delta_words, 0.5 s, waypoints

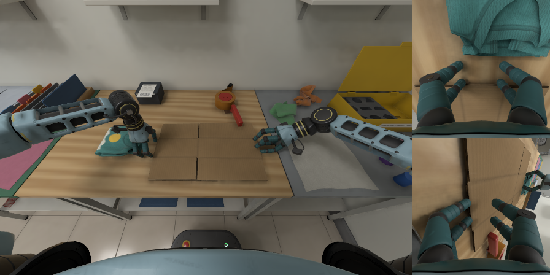R 220 466 330, -76 64 1, -64 -76 0, 34, tips 19 -25 131, 19 25 131, -19 25 131, -19 -25 131. L -243 482 329, 0 100 0, 0 0 100, 60, tips 18 38 131, 19 -38 131, -19 -38 131, -19 38 131. Base. Head 0 52. Camera 498, 0 78 62, 100 0 0

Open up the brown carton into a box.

R left 3 close 1t500500500i500500500m500500500r500500500 L right 0 tipaway 0 open 1t500500500i500499500m500500500r500500500 B500500500
